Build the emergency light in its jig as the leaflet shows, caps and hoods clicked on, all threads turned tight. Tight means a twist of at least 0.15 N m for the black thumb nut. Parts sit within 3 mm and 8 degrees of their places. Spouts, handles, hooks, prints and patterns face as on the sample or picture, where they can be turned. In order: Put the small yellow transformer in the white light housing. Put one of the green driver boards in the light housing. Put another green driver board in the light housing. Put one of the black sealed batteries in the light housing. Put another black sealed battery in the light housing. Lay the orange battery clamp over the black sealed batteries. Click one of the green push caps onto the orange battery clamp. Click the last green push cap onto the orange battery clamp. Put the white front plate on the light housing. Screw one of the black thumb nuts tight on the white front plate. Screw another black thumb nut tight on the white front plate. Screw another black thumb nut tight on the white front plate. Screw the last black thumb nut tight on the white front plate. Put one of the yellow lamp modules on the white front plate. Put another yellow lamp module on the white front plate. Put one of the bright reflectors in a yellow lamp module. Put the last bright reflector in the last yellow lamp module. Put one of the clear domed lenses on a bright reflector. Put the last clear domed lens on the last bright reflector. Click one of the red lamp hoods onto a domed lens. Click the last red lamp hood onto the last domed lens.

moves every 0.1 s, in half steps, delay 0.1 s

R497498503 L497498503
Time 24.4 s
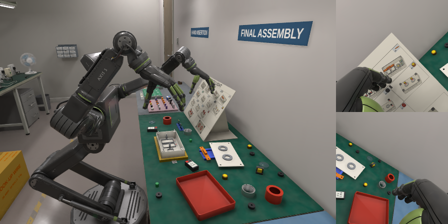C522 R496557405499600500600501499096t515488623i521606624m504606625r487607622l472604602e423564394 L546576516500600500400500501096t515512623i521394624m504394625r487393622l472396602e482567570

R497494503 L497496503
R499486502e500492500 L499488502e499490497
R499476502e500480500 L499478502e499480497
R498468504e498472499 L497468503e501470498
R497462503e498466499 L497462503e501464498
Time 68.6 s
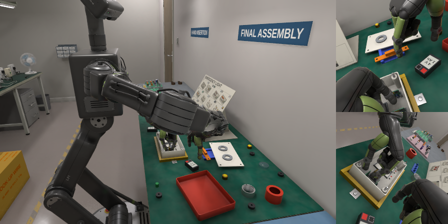C522 R526623438496600507459492591051t515502624i515592625m506543574r490540566l479539560e503544359 L501625457505595470403497476005t515468624i516439625m507457569r490460562l478461557e463603538

R485530485487480494500 L506452516501526492500e527470538
R491522492491484496500 L512460527501534492500m500500502r500500502l500500502e525462559
R494512498 L515470535499536491500m499500502r500500502e513460571
R496504500498498499500 L518476538500536489500m499500502
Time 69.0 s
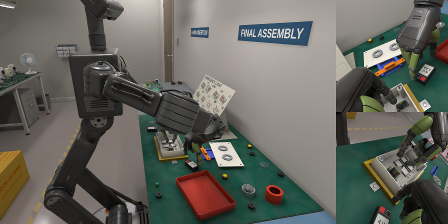C522 R524629435499600500448499586051t515502624i515592625m506543574r490540566l479539560e505545361 L504617462503595470400503499005t515468624i516439625m507457571r490459565l478461559e468596549

L519480541500536489500m500500502r500501501
L519484541499534491500m500500502
L521486542499534491500m500499502
L521488542500536489500
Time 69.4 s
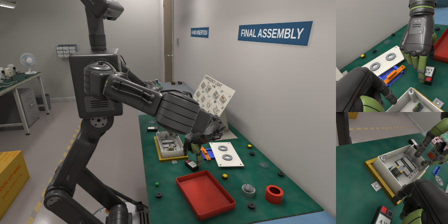C522 R524629435499600500449500586051t515502624i515592625m506543574r490540566l479539560e505545361 L509613471502595470404510525005t515468624i516439625m506457574r490460566l478461560e466586565

L520488544498536488500
L520490544498534490500
L522490544499534491500
L521490542500536489500
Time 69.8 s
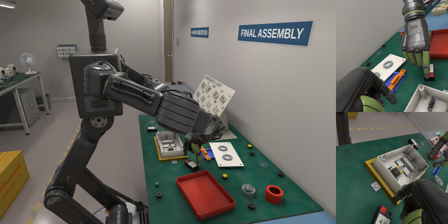C522 R524629435499600500449500586051t515502624i515592625m506543574r490540566l479539560e505545361 L513611480501595469415517549005t515468624i516439625m506456574r490460566l478461560e463574578

L521490542500536489500e499430539
L521490542499536491500e504430530
L521488542498536490500e502436525
L521488542498536490500
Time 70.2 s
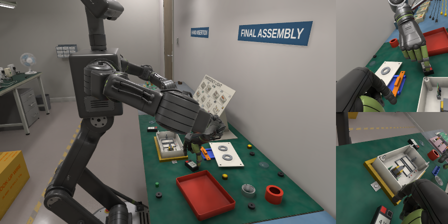C522 R524629435499600500449500586051t515502624i515592625m506543574r490540566l479539560e505545361 L518609489500595469433523570005t515468624i516439625m506456574r490460566l478461560e462560585

L522490544500534489500
L521490542500534489500
L518492538498534490500
L516494533498534490500
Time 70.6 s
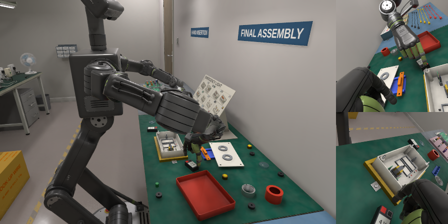C522 R524629435499600500449500586051t515502624i515592625m506543574r490540566l479539560e505545361 L524608498500595468454528584005t515468624i516439625m506456574r490460566l478461560e462556586

L510498526499528491500
L507502518499520493500
L502502510499512497500
L499500502
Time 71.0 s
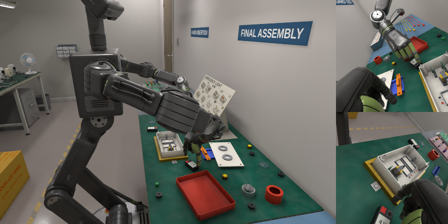C522 R524629435499600500449500586051t515502624i515592625m506543574r490540566l479539560e505545361 L526608503499595468469531590005t515468624i516439625m506456574r490460566l478461560e462559585

hold
hold
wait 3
L496498498
hold
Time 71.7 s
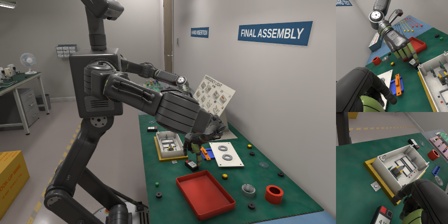C522 R524629435499600500449500586051t515502624i515592625m506543574r490540566l479539560e505545361 L526608502499595468469530590005t515468624i516439625m506456574r490460566l478461560e462559585

L498498499
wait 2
R500512500500498500500
R502526501500496500500
R500530500
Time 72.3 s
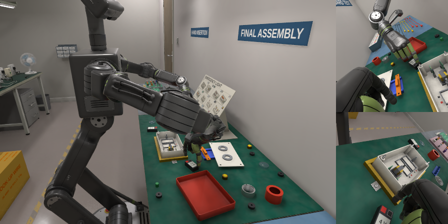C522 R524631435499600500448500585051t515502624i515592625m506543574r490540566l479539560e506547362 L526608502499595468469530590005t515468624i516439625m506456574r490460566l478461560e463559585

R498524499
R498514499
hold
hold
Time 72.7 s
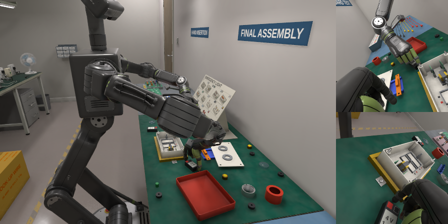C522 R525635435499600500447500585051t515502624i515592625m506543574r490540566l479539560e506549363 L526608502499595468469530590005t515468624i516439625m506456574r490460566l478461560e463559585

hold
Rt500505500i500495500 Lt500513500i500487500
R497500501 Lt500525500i500475500
Rt500505500i500495500 Lt500528500i500472500
Rt500505500i500495500
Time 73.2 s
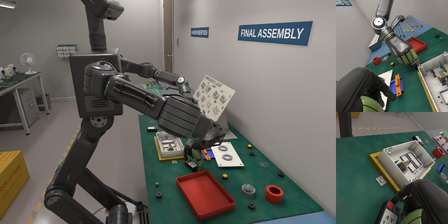C522 R525636435499600500447500585045t515506624i515587625m506543574r490540566l479539560e506549363 L526608502499595468469530590030t515484625i516421626m506456574r490460566l478461560e463559585

R498498499t500505500i500495500
Rt500504500i500495500
Rt500504500i500495500
Ri500496500
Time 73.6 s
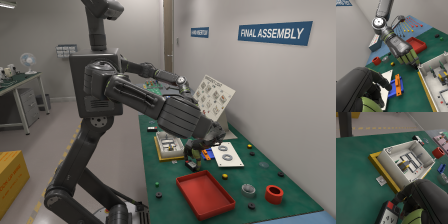C522 R525636435499600500447500585038t514510624i515582625m506543574r490540566l479539560e506549363 L526608502499595468469530590051t515498624i516409625m506456574r490460566l478461560e463559585

Rt501511499i501489499m500500498r500500498l500500498
R498496499t502520498i502481498m500500497r500500497l501500497
R498486499500506500500t502522497i502479497m500500497e501490498
R497474501500512500500t501523497i502477496m500500497r500500497l501501497e496478489
R497464501501522498500m500500497r500500497
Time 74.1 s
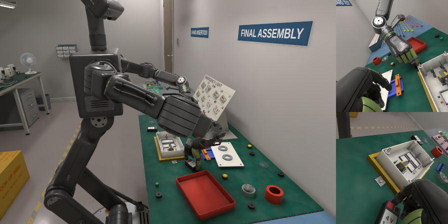C522 R525633435499600500451500587036t515511624i515581625m507543571r490540563l479539556e506547362 L526608502499595468469530590051t515498624i516409625m506456574r490460566l478461560e463560585

R497460503500530500500m500500497l500500498
R495458507500534500500m500500497r500500497l500500498
R493456510500536500500
R491458516500538500500m500500497r500501497l500501498
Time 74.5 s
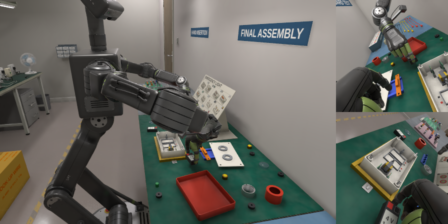C522 R524625437499600500473500596036t515511624i515581625m507543567r490540559l479540554e501541356 L526608502499595468469530590051t515498624i516409625m506456574r490460566l478461560e462560585

R489462519500538500500
R485468524498538499500
R482474531498538499500m500501498r499501498l500501499
R478480536500540500500e508486508
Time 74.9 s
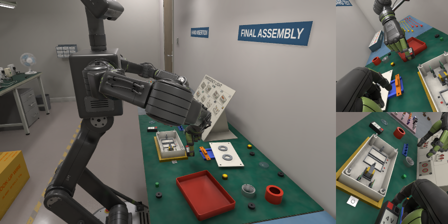C522 R521618442500600499501501600036t514511624i515581625m507543564r490541557l479541552e500535355 L526608502499595468469530590051t515498624i516409625m506456574r490460566l478461560e463560585

R478486536502540501500e508502508 Le504490502
R478492536500538500500m500501499r500502499l500501499e509518510 Le504492500
R477496538500538500500
R479498539500540500500
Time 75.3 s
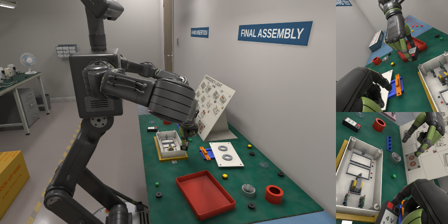C522 R516617450499600499529501596036t514511624i515581625m507545563r490543556l478542551e502538357 L526608502499595468469530590051t515498624i516409625m506456574r490460566l478461560e463559585

R479498539500540500500
R479500539501540498500
R479500539501540498500
R479500539500538500500
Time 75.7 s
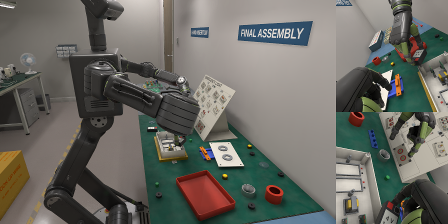C522 R512617458499600499555501583037t514511624i515581625m507545563r490543556l478542551e507549364 L526608502499595468469530590051t515498624i516409625m506456574r490460566l478461560e463559585

R479500539500538500500
R477500538501538498500
R477500538501538498500e529540574
R477500538500540500500e529538580
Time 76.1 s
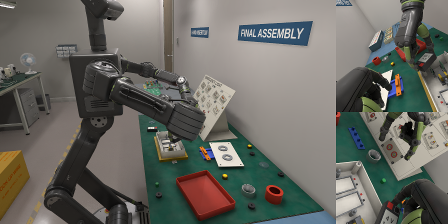C522 R508617466499600500576501565037t514511624i515581625m507545563r490543556l478542551e513558377 L526608502499595468469530590051t515498624i516409625m506456574r490460566l478461560e463559585

R478502536500540500500
R478502536500538500500e517536588
R478502536500538500500e515526591
R479504534498536499500
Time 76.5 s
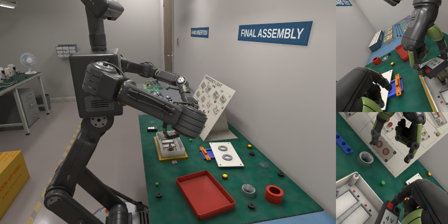C522 R503618475499600500592501540037t514511624i515581625m507545563r490543556l478542551e517566396 L526608503499595468469530590051t515498624i516409625m506456574r490460566l478461560e463559585

R480506531498534499500
R483506523500528500500
R489508515500520500500
R495504507500510500500
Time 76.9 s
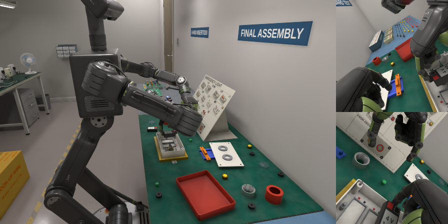C522 R500620480499600500598501520037t514511624i515581625m507545563r490543556l478542551e515573409 L526608503499595468469531590051t515498624i516409625m506456574r490460566l478461560e463559585

hold
hold
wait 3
R497498497
R498498495
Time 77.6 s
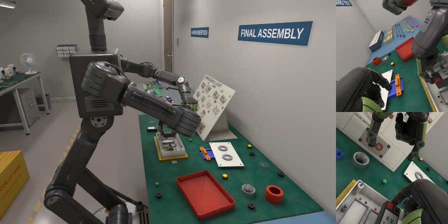C522 R500620481499600499598501519037t514511624i515581625m507545563r490543556l478542551e515574410 L526608503499595468469531590051t515498624i516409625m506456574r490460566l478461560e463559585

hold
R499498497
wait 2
R499514497501500498500
R497530497
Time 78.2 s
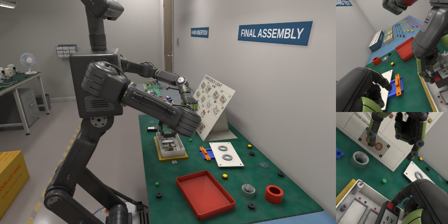C522 R500620480499600500598501519037t514511624i515581625m507545563r490543556l478542551e514574409 L526608503499595468469531590051t515498624i516409625m506456574r490460566l478461560e463559585

R497540497
R499542497e493512495
R498538499e493512497
R498534499e493512497
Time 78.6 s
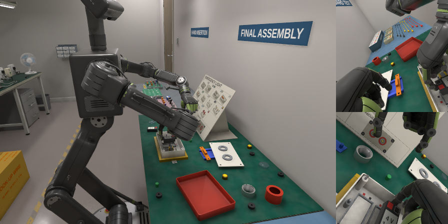C522 R500629480500600500598500519037t514511624i515581625m507545563r490543556l478542551e512577408 L526608503499595468469530590051t515498624i516409625m506456574r490460566l478461560e463559585

R497526497e494508498
R499518497
R499508497
hold
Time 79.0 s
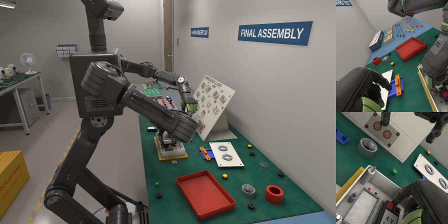C522 R500635480500600500598500519037t514511624i515581625m507545563r490543556l478542551e512579408 L526608503499595468469531590051t515498624i516409625m506456574r490460566l478461560e463559585

hold
Rt502518498i502483498
R499498497t501506500i501494500
Rt500499500i500501500
